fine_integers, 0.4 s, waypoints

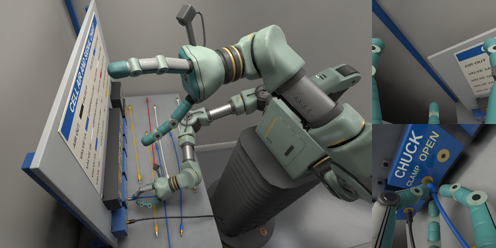R 693 -51 923, 92 -11 -37, -37 3 -93, 19, tips 0 -17 147, 15 9 147, -15 9 146. L 655 41 1535, 98 0 -17, 0 -100 0, 142, tips 0 82 147, 71 -41 147, -71 -41 147. Base. Camera 673 287 1732, -29 -61 -74, -93 35 8
69317,-5052,92324,-14205,15807,-10787,1865,0,-1718,14696,1508,878,14661,-1491,886,14644,65533,4123,153526,-24053,23,-20168,14210,0,8201,14657,7106,-4103,14655,-7107,-4103,14654,0,0,0

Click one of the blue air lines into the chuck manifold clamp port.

69369,-4990,92076,-12169,14114,-12545,1868,0,-1637,14651,1498,870,14682,-1522,879,14679,65539,4094,153515,-24042,41,-20166,14210,0,8202,14656,7110,-4105,14652,-7108,-4104,14653,-7,2,0
